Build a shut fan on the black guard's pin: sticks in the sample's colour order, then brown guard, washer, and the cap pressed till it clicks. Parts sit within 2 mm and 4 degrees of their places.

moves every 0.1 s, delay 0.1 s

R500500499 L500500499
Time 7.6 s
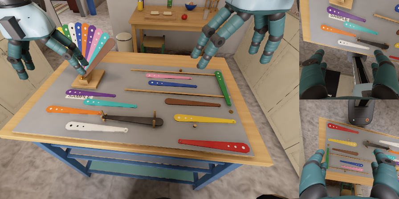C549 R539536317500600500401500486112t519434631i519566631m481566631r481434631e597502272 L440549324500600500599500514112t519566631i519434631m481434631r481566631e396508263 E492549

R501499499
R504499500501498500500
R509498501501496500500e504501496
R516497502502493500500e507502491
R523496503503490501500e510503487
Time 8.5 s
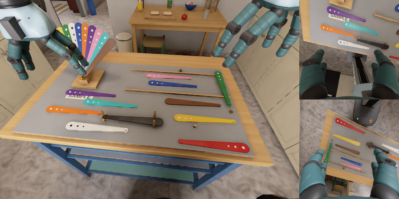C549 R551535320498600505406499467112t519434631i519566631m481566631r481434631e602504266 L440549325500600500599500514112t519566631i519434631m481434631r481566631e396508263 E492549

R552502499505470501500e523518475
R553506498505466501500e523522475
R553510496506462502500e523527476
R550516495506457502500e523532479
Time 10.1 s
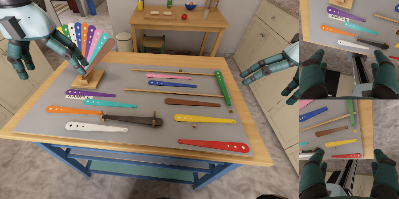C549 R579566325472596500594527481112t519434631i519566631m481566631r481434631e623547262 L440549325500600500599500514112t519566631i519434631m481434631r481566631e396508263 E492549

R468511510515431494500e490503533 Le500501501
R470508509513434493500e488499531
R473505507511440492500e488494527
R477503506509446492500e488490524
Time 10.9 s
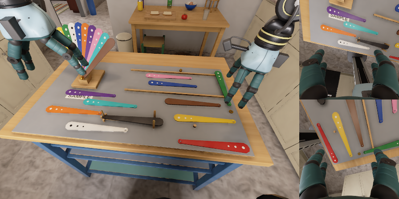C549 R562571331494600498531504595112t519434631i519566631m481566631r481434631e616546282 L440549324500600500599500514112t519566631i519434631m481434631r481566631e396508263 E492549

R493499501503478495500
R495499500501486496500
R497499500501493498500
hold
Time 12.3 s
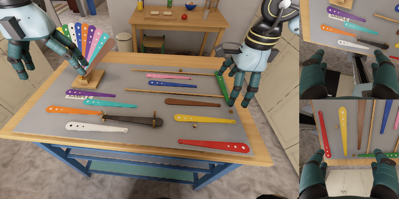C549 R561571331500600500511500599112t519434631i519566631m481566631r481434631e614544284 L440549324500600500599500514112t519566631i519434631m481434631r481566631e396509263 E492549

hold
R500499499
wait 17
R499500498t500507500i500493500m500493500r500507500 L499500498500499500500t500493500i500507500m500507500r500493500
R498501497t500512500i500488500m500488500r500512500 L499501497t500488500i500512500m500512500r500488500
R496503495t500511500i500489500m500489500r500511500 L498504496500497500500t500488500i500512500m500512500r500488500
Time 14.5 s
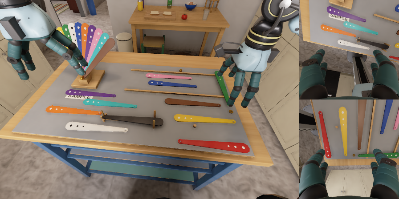C549 R560571331500600500511500599103t519441632i519560632m481560632r481440632e614544284 L440550324500600500599500514103t519559631i519440631m481440631r481560631e396509263 E492549

R494504493t500511500i500489500m500489500r500511500 L498507494500495500500t500489500i500511500m500511500r500489500
R491506490499500500500t500511500i500489500m500489500r500511500 L497510492500492500500t500489500i500511500m500511500r500489500
R489508488t500511495i500489497m500489497r500511497 L496512490500491500500t500489495i500511497m500511497r500489497
R487510486t500511489i500490492m500490492r500510492 L495515489500489500500t500489488i500511491m500511491r500489491
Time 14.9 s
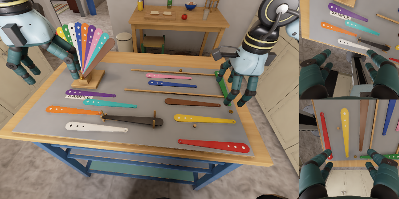C549 R558573328500600499511501599075t519455630i519547631m481547631r481453631e614544284 L439553322500600500598500522075t519545630i519453631m481453631r481547631e394509261 E492549

R485512484t500516482i500487485m500487485r500513485 L495517488500487500500t500484482i500514485m500514485r500486485
R484513483499500501500t500514485i500485483m500485483r500515483 L495520486500485500500t500486485i500515483m500515483r500485483
R483514482t500510489i500487486m500487486r500513486 L494521485500484500500t500489490i500512487m500512487r500488487
R483514482t500509494i500490490m500490490r500510490 L494521485500484500500t500492494i500509490m500509490r500491490
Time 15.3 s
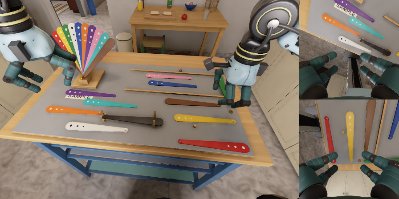C549 R553578323500600499511501599042t519472612i519530615m481530615r481470615e614545284 L437559318500600500593500538041t519527612i519470615m481470615r481530614e390512258 E492549

R483513481499500500500t500509497i500491494m500491494r500509494 L494521486500484500500t500498498i500507495m500507495r500493495
R483513481t500508499i500491497m500491497r500509497 L494521485500485500500t500498498i500502497m500502497r500498497e488512493
R483514482t500503499i500495499m500495499r500505499 L494521485500485500500t500498500i500503499m500503499r500497499e487513493
R483514482499499501500t500506498i500495497m500495497r500505497 L494521485500484500500t500495498i500504498m500504498r500496498e487514492
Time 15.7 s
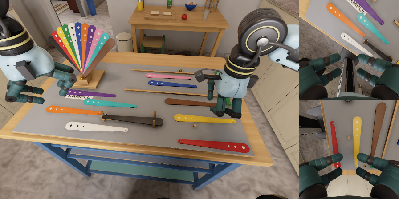C549 R547583317500600498511502599023t519481609i519521609m481521609r481479609e614546285 L435567314500600500584500554032t519523609i519476609m481476609r481524609e386515255 E492549

R483514482498499501500t500501500i500497500m500497500r500503500 L494521485500484500500t500499500i500502500m500502500r500498500e488515493
R484514482t500504498i500494497m500494497r500506497 L495521485500484500500i500501500m500501500r500499500e487518494
R484515482t500499501i500500501m500500501r500500501 L495521486500484500500
R484517482i500500501m500500501r500500501 L494521486500484500500
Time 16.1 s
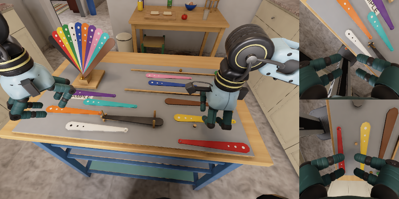C549 R541588311500600496510504599016t519485608i519516608m481516608r481484608e612547288 L433574309500600500572500569028t519522609i519478609m481478609r481522609e382521253 E492549

R484518483499500500500 L494522485500485500500
R485520484 L494521485500485500500
R487521485 L495521485500485500500e490518492
R489521488499500501500e496503505 L495521486500484500500e490520493
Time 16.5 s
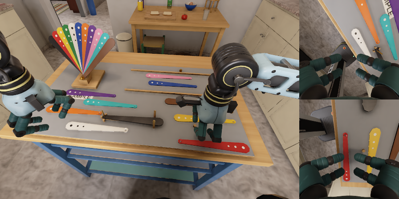C549 R536594306500600495510505599018t519483609i519517609m481517609r481483609e610548291 L431582304500600500558500581028t519522609i519478609m481478609r481522609e378526249 E492549

R492520490 L495520486500485500500
R494519493 L495519488500487500500
R496518495 L496518489500488500500e493517494
R498516496 L497515491500490500500
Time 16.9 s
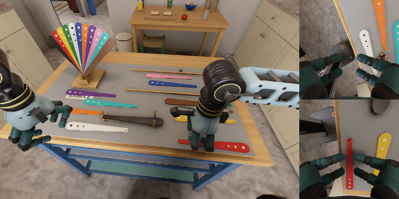C549 R534601303500600495510506599018t519483609i519517609m481517609r481483609e609550292 L430589300500600500544500590028t519522609i519478609m481478609r481522609e375532247 E492549

R499513498 L498511492500492500500
R500511499 L498507494500495500500
R501509499 L499504496500497500500
R501508499
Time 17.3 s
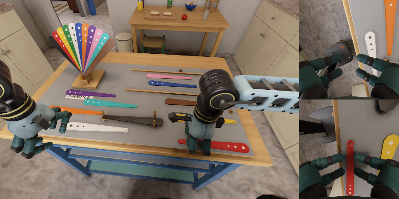C549 R534606303499600495510506599018t519483609i519517609m481517609r481483609e609551292 L429592298500600500537500593028t519522609i519478609m481478609r481522609e374536245 E492549

R501506499 L500501499
hold
R500502500
hold
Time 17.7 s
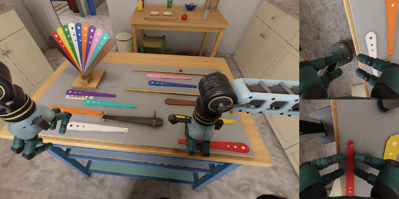C549 R534607303499600495510506599018t519483609i519517609m481517609r481483609e609552292 L429592298500600500537500593028t519522609i519478609m481478609r481522609e374536245 E492549

R500500499
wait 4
L501499498
hold
hold
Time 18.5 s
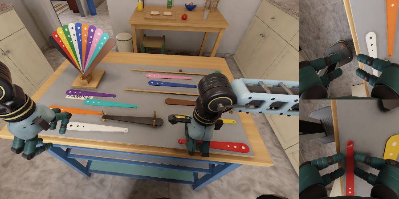C549 R534608303499600495510505599018t519483609i519517609m481517609r481483609e609552292 L429592298500600500537500593028t519522609i519478609m481478609r481522609e374536245 E492549

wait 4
R501502500
R501505500
R501510500500501500500
R500513499
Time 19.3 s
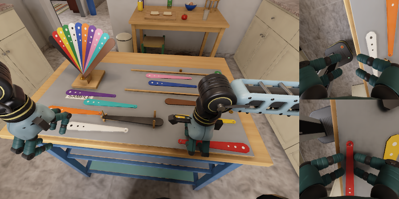C549 R534608303499600495510505599018t519483609i519517609m481517609r481483609e609552292 L429592298500600500537500593028t519522609i519478609m481478609r481522609e374536245 E492549

R500513499
R500510499t500505500i500495500m500495500r500505500
hold
Rt500505500i500495500m500495500r500505500
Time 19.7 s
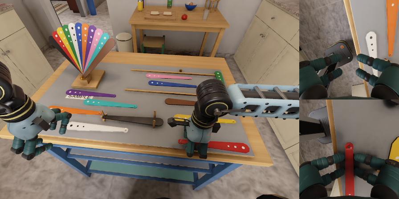C549 R534613303499600495511505599014t519485609i519516609m481516609r481485609e609554292 L429592298500600500537500593028t519522609i519478609m481478609r481522609e374536245 E492549

Rt500505500i500495500m500495500r500505500
Rt500500499i500495500m500501500r500499500
R500502499t500501499i500499499m500499499r500501499
Rt500502498i500498498m500497498r500503497
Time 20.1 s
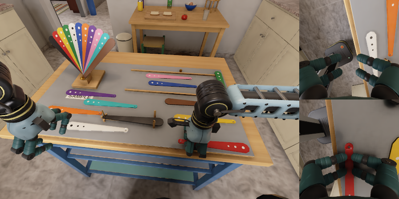C549 R534613304499600495511505599006t519488609i519511609m481513609r481487609e609554292 L429592298500600500537500593028t519522609i519478609m481478609r481522609e374536245 E492549

Rt500504498i500497498m500495498r500506497
Rt500504498i500496498m500495498r500506497
Ri500495497m500494497r500507496
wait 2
R500494499
R498484500
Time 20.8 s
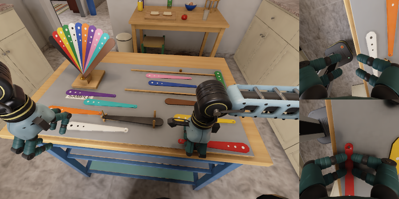C549 R534613304499600495511505599006t519489609i519511608m481513608r481487609e609554292 L429592298500600500537500593028t519522609i519478609m481478609r481522609e374536245 E492549

R488467503
R473455508501500500500
R453455515
R437463520502500500500e438481547
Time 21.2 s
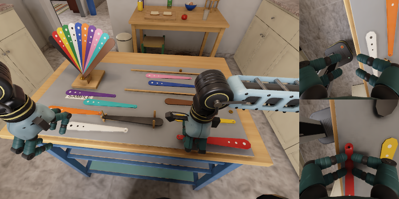C549 R528602305499600495511505599006t519489609i519512608m481513609r481488609e602550299 L429592298500600500537500593028t519522609i519478609m481478609r481522609e374536245 E492549

R427477523e428484545
R424488524502500500500e426486537
R424496524502500500500
R424499524503500501500
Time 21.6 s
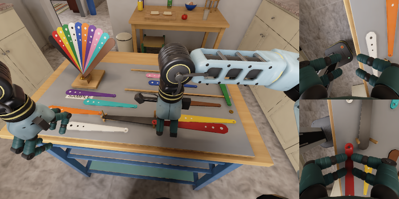C549 R508594312500600496511504599006t519489609i519512608m481513609r481488609e584545310 L429592298500600500537500593028t519522609i519478609m481478609r481522609e374536245 E492549

R424500525503500501500
R425500525
R430501523503500501500
R439503520
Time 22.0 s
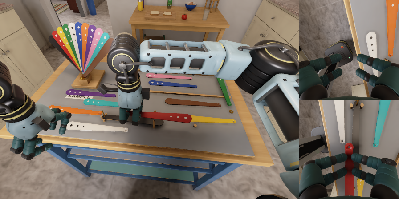C549 R482594321501600497511503599006t519489609i519512609m481513609r481488609e558544316 L429592298500600500537500593028t519522609i519478609m481478609r481522609e374536245 E492549

R457506513
R476509508
R491509503
R498508501
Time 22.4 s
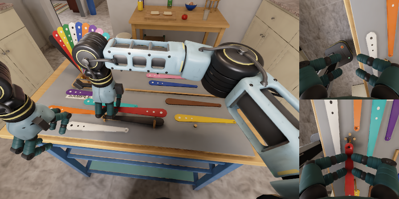C549 R465596326501600499511501599006t519489609i519512609m481513609r481488609e541544314 L429592298500600500537500593028t519522609i519478609m481478609r481522609e375536245 E492549

hold
hold
hold
hold
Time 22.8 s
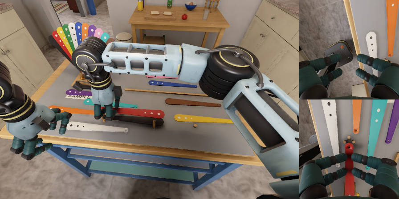C549 R464598327500600500511500599006t519489609i519512609m481513609r481488609e540545314 L429592298500600500537500593028t519522609i519478609m481478609r481522609e374536245 E492549

hold
hold
R502500500
R503500500
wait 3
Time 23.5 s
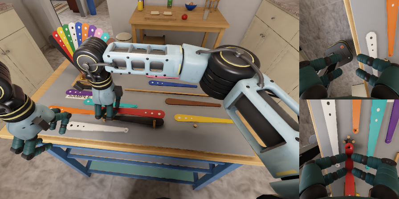C549 R465598327500600500511500599006t519489609i519512609m481513609r481488609e540546314 L429592298500600500537500593028t519522609i519478609m481478609r481522609e374536245 E492549

hold
R501499499
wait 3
R501500498500499500500
R501502498
R501504498
R501506499
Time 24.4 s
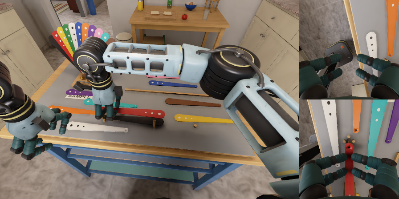C549 R465598327500600500510500599006t519489609i519512609m481513609r481488609e540546314 L429592298500600500537500593028t519522609i519478609m481478609r481522609e374536245 E492549

R501508499
R501512499
R501516499
R501519499
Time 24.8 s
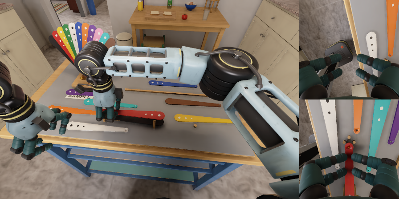C549 R465602327500600500510500599006t519489609i519512609m481513609r481488609e540548314 L429592298500600500537500593028t519522609i519478609m481478609r481522609e374536245 E492549

R501520499
R501516499
R501512499t500503498i500496497m500495497r500505497
R502507499t500501499i500499499m500498499r500502499
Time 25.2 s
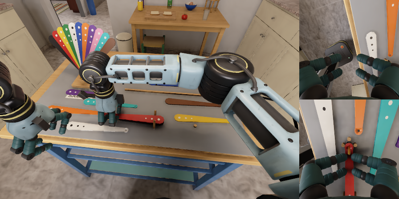C549 R465608327500600500510500599006t519489609i519512609m481513609r481488609e540550314 L429592298500600500537500593028t519522609i519478609m481478609r481522609e374536245 E492549

Rt500499500i500501500m500501500r500499500
Rt500496500i500503500m500504500r500496500
R501500499t500495500i500505500m500505500r500495500
Rt500495500r500496500
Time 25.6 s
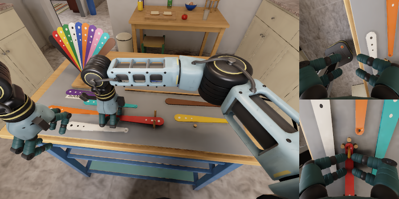C549 R465609327500600500510500599008t519488609i519512608m481514609r481487609e540551314 L429592298500600500537500593028t519522609i519478609m481478609r481522609e374536245 E492549

Rm500501500
hold
hold
R503492499501501500500t500498500i500502500m500501500r500498500 L492498497
R507482499501505500500 L482496496
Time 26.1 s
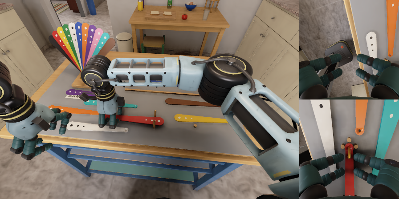C549 R465609326500600500510500599018t519483609i519517609m481517609r481483609e541551314 L429592298500600500537500593028t519522609i519478609m481478609r481522609e374536244 E492549

R520468499500517500500 L474497495
R535459498500531500500 L474500495
R550462499500545500500 L482501496
R561473499500554500500
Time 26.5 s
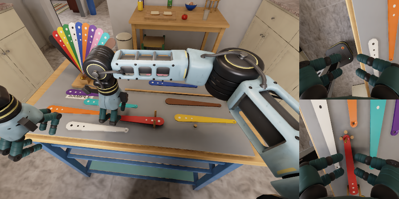C549 R470601326500600500526500597021t519481609i519518609m481518609r481481609e546547315 L422591297501600501537499593028t519522609i519478609m481478609r481522609e373541239 E492549

R566486499499559500500
R567494498499560500500
R566498498499560500500
R566499498499560499500e561496483
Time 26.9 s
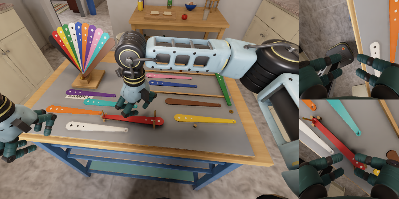C549 R493594326499600501584501554021t519481609i519518609m481518609r481481609e572543314 L419592296500600500537500593028t519522609i519478609m481478609r481522609e372543236 E492549

R567500498499561499500
R567500498499561499500
R567500498499561499500
R567500498499560499500
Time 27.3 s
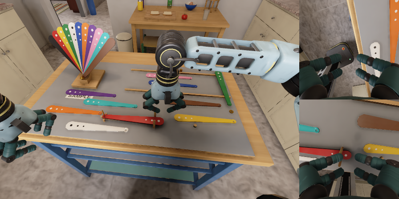C549 R515594326499600501599501486021t519481609i519518609m481518609r481481609e592543306 L419592296500600500537500593028t519522609i519478609m481478609r481522609e372543237 E492549

R567500498499560499500
R566500498499560500500
R566500498499561500500
R565502498499560499500
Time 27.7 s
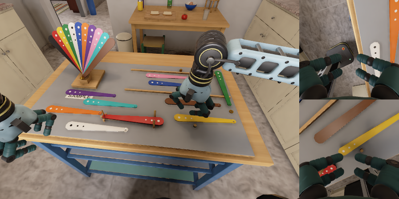C549 R534594326499600501573501431021t519481609i519518609m481518609r481481609e605544296 L419591296500600500537500593028t519522609i519478609m481478609r481522609e371543237 E492549

R563508498499558499500
R557516498499552499500
R543526498500539499500
R527533498500524499500
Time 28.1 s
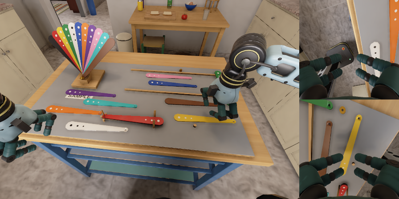C549 R557597326499600500507500400021t519481609i519518609m481518609r481481609e618549277 L419591297500600500537500593028t519522609i519478609m481478609r481522609e371543237 E492549

R513530498500512499500
R505522499
R501511499
hold
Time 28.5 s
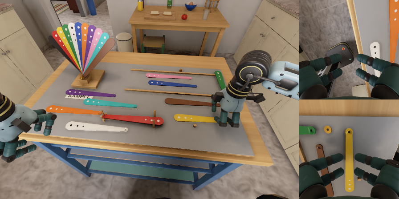C549 R562606326499600500492500400021t519481609i519518609m481518609r481481609e620551275 L419591297500600500537500593028t519522609i519478609m481478609r481522609e371543237 E492549

hold
R500500499
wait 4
R499500499
hold
